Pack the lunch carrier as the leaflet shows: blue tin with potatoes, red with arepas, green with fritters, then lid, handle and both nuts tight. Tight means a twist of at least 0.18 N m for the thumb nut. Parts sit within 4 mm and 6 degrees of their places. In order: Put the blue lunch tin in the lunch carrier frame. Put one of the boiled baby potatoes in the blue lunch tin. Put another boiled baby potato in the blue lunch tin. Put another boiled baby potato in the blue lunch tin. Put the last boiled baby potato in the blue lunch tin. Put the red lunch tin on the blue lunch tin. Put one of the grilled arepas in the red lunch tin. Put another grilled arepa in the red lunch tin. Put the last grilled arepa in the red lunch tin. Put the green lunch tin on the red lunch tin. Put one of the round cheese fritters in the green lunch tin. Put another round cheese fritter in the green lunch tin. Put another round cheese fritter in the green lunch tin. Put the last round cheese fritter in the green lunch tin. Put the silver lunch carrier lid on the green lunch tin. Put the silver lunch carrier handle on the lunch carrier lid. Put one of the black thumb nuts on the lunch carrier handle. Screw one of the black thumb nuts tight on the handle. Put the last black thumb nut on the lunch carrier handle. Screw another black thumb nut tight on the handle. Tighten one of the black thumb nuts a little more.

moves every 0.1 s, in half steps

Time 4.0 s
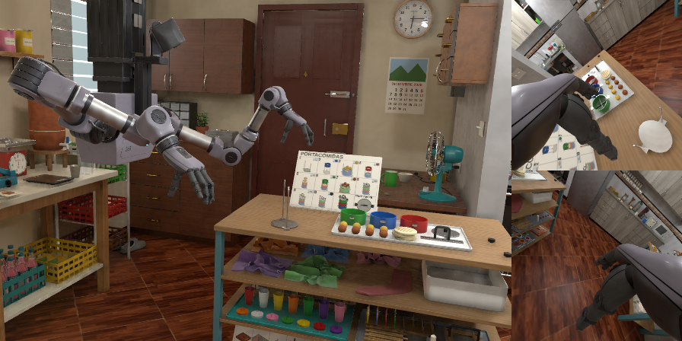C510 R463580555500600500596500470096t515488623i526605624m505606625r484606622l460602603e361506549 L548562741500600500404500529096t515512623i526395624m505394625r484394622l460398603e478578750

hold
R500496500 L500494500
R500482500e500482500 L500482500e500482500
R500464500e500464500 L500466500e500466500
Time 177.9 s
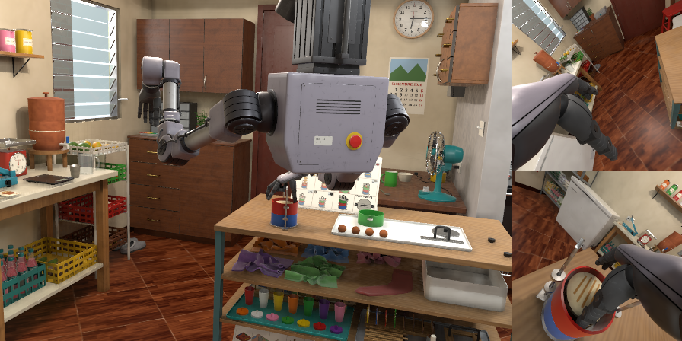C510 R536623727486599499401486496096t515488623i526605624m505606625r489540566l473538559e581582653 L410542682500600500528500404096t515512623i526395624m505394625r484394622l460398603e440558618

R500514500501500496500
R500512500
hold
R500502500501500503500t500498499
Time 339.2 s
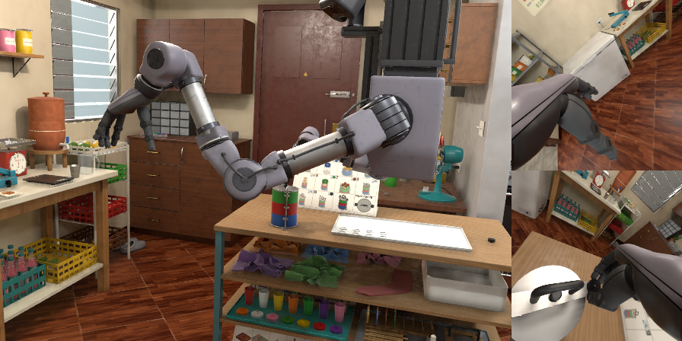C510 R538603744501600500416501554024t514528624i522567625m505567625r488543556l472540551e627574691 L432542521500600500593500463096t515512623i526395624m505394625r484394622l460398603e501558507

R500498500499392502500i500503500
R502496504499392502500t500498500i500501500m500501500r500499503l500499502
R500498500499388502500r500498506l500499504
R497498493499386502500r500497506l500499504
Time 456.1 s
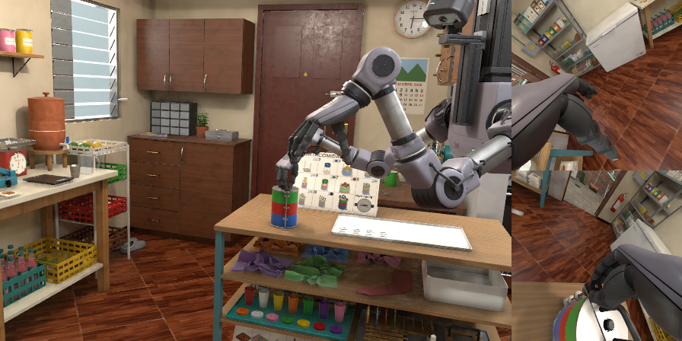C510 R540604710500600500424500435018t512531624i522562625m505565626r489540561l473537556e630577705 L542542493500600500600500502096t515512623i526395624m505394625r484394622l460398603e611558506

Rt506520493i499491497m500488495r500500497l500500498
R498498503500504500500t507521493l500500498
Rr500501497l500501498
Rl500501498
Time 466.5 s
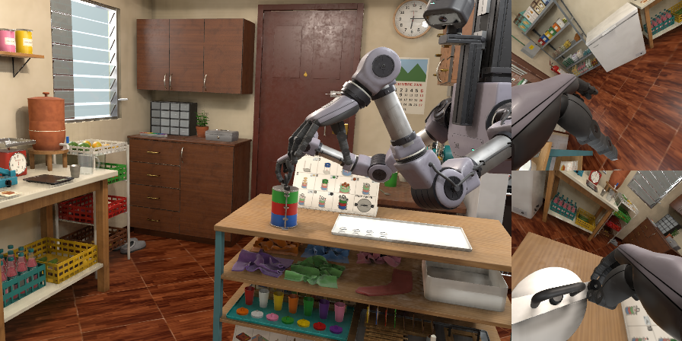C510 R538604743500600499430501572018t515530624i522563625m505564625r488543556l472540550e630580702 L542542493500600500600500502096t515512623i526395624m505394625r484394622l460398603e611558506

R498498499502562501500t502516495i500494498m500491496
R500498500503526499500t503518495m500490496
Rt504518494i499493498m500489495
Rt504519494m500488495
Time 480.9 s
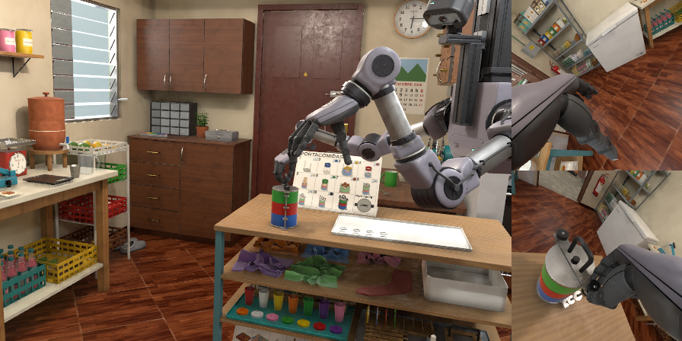C510 R538604744500600500414500448020t514528625i522564626m505564626r489540566l473538559e623561713 L542542493500600500600500502096t515512623i526395624m505394625r484394622l460398603e611558506

R500500500t503523492i499490496m500490495r500500497
R500498500500504500500t502521493r500500497l500500497
R499498502500538500500t503522492i499489496m500489495r500500497
R498498499500572500500t503523492r500500497l500500498
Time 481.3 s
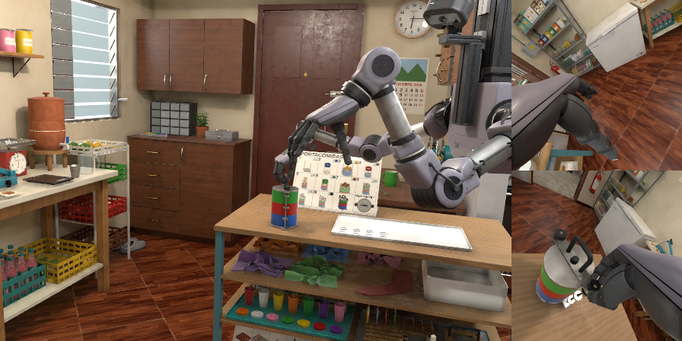C510 R538604744501600500409501458018t514530624i522564625m505562625r489540562l473538556e626564713 L542542493500600500600500502096t515512623i526395624m505394625r484394622l460398603e611558506

R499498497501562503500i499489496m500491496r500500497l500500498
R498498499501530503500t507524492m500489496r500501497l500500498
Rt509523492i499490497r500501497l500501498
Rt510523492l500501498
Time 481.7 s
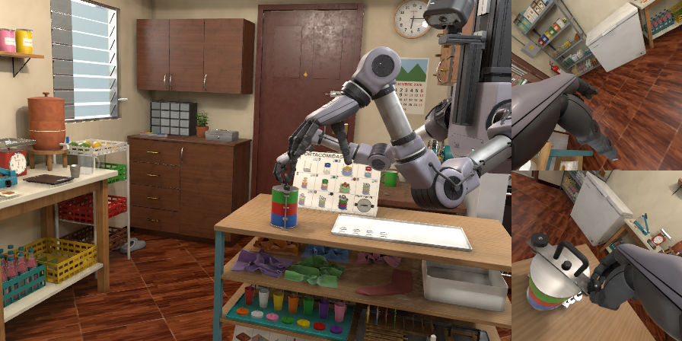C510 R538604744500600500401500484017t510530624i522562624m505563625r488541558l473538554e633570714 L542542493500600500600500502096t515512623i526395624m505394625r484394622l460398603e611558506

Rt510522493m500490496r500501498l500501498
hold
Rt510521493i499492497m500491496r500501499l500501499
Rt511520493r500501499l500501499
Ri499492498
hold
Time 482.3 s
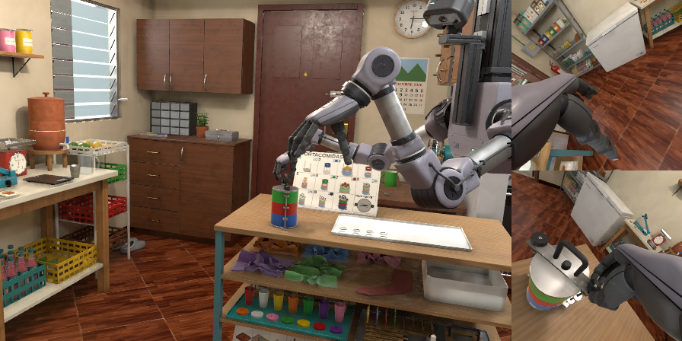C510 R538604744500600500401500484018t512530624i522563625m505563625r488543556l472540551e633570714 L542542493500600500600500502096t515512623i526395624m505394625r484394622l460398603e611558506

hold
R498498499500518500500
R498498499500532500500
R499500497500526500500
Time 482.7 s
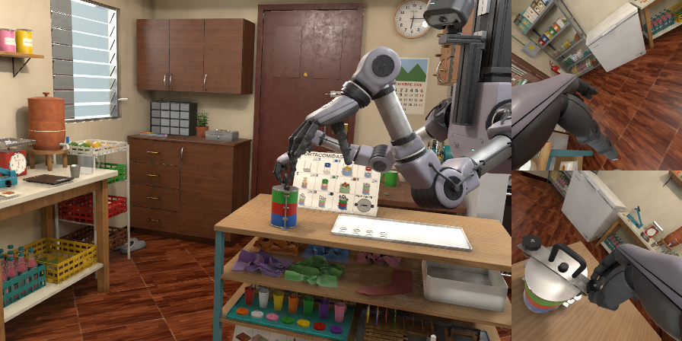C510 R538604744500600500400500496018t512530624i522563625m505562625r488543556l472540551e634572714 L542542493500600500600500502096t515512623i526395624m505394625r484394622l460398603e611558506

hold
Rt511520494i499491497m500492497
hold
hold
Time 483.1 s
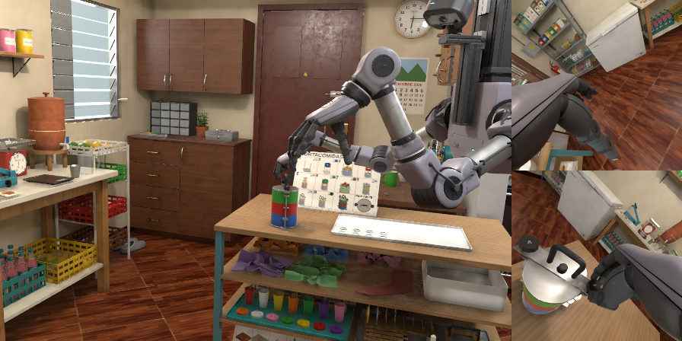C510 R538604744500600501400500498018t513529624i522563625m505562625r488543556l472540551e635573713 L542542493500600500600500502096t515512623i526395624m505394625r484394622l460398603e611558506

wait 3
Rm500493497
Rt510520494
hold
Rt511519494
R498500496498504499500
R498500496498518499500
R498500496500530500500
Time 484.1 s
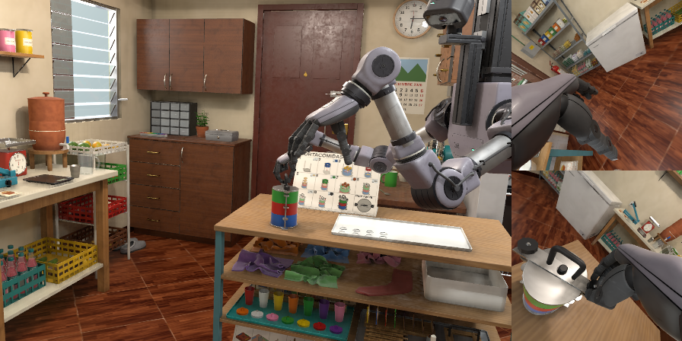C510 R538604744500600500400500503016t521530624i522562625m505562625r488543556l472540551e634573713 L542542493500600500600500502096t515512623i526395624m505394625r484394622l460398603e611558506

R500500500500524500500t501519493m500492497
Rt500520493i499492497m500491496
Rm500490496
Rt501521493
Rt501521493
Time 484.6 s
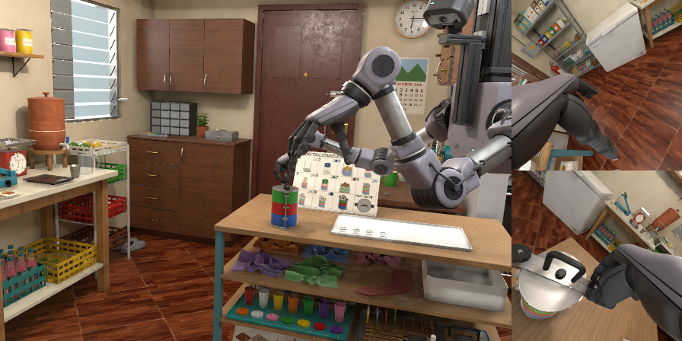C510 R538604743500600500401500513016t518531624i522561624m505563625r488543556l472540551e635575712 L542542493500600500600500502096t515512623i526395624m505394625r484394622l460398603e611558506

hold
Rt500520493
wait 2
Rt500510497i500496499m500495498
Rt501500500i500500501m500499500
Rt500499500i500501500m500501500
hold
Rt500500499i500501500m500501500
Ri500501500m500501500
Rt500496500i500505500m500505500
Rt498495501i501507500r500498505l500499504
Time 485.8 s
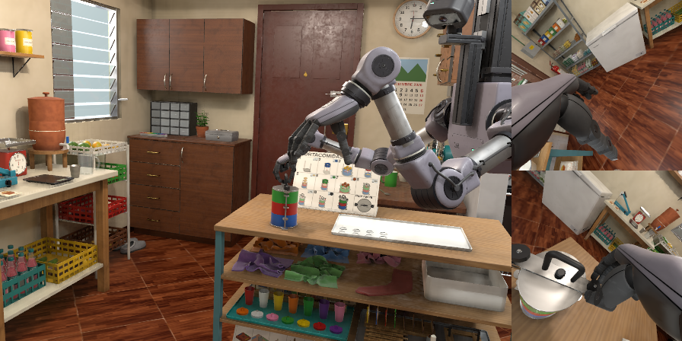C510 R538604744500600500401500514025t519526624i522566625m505568625r488543556l472540551e635575712 L542542493500600500600500502096t515512623i526395624m505394625r484394622l460398603e611558506

Rt497496500r500499505
Rt497498500i500502500r500499505l500499505
R500488500t498500500r500499505l500499504
R500468500r500499505l500499504
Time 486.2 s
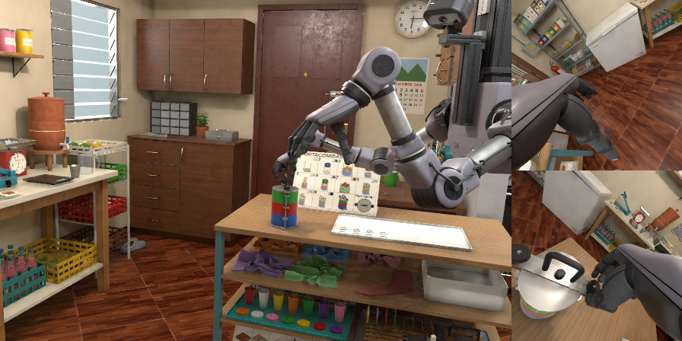C510 R538602744500600500401500513031t516523624i523570625m505570625r489541563l473538557e635574712 L542542493500600500600500502096t515512623i526395624m505394625r484394622l460398603e611558506

R496444495r500499504
R495428487
R484426470
R475436449
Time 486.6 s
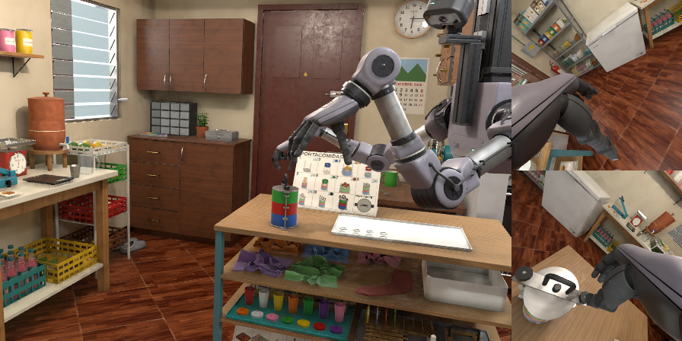C510 R536588740500600500401500514031t515524624i523570625m505570625r489540566l473538559e631571712 L542542493500600500600500502096t515512623i526395624m505394625r484394622l460398603e611558506

R466448433500500500500
R467458431
R472466445
R481476460
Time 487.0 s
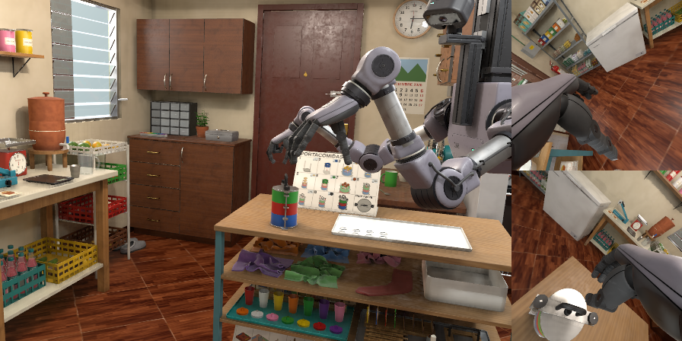C510 R530580727500600500401500514031t515524624i523570625m505570625r489540566l473538559e622571703 L542542493500600500600500502096t515512623i526395624m505394625r484394622l460398603e611558506

R487486477
R495496489
hold
hold
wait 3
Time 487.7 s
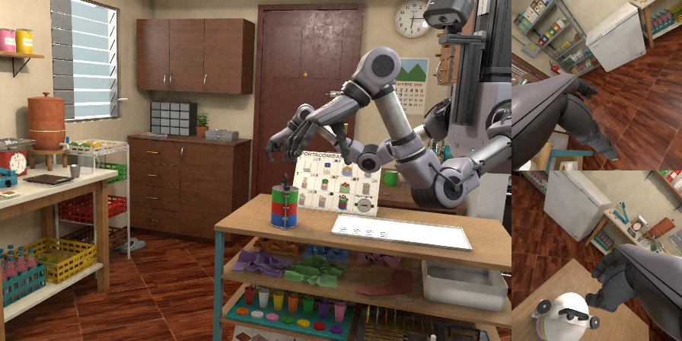C510 R529579725500600500401500514031t515524624i523570625m505570625r489540566l473538559e619570700 L542542493500600500600500502096t515512623i526395624m505394625r484394622l460398603e611558506

hold
R500502500
hold
hold
hold
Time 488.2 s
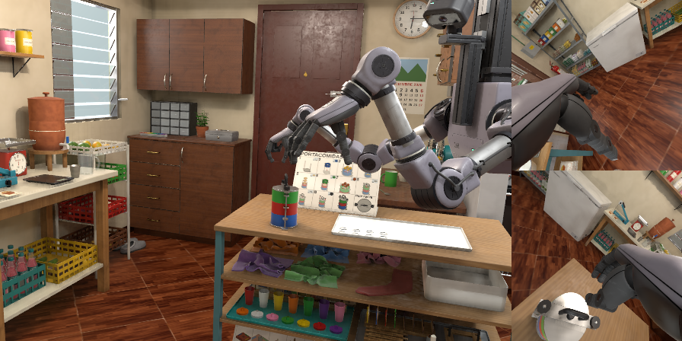C510 R529579725500600500401500514031t515524624i523570625m505570625r489540566l473538559e619570700 L542542493500600500600500502096t515512623i526395624m505394625r484394622l460398603e611558506

hold
hold
hold
hold
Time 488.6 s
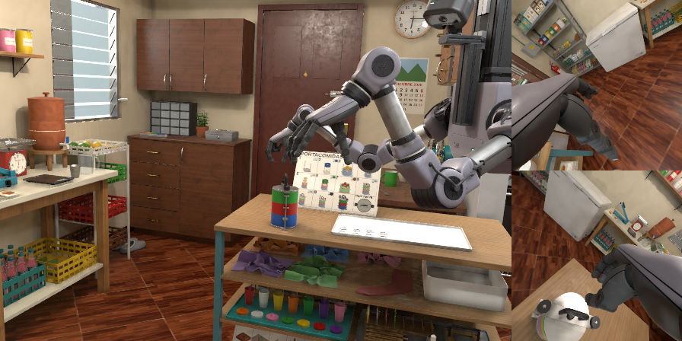C510 R529579725500600500401500514031t515524624i523570625m505570625r489540566l473538559e619570700 L542542493500600500600500502096t515512623i526395624m505394625r484394622l460398603e611558506

hold
hold
hold
hold
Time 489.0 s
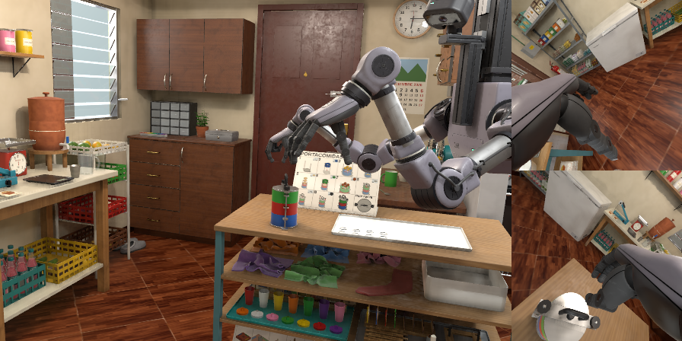C510 R529579725500600500401500514031t515524624i523570625m505570625r489540566l473538559e619570700 L542542493500600500600500502096t515512623i526395624m505394625r484394622l460398603e611558506

done
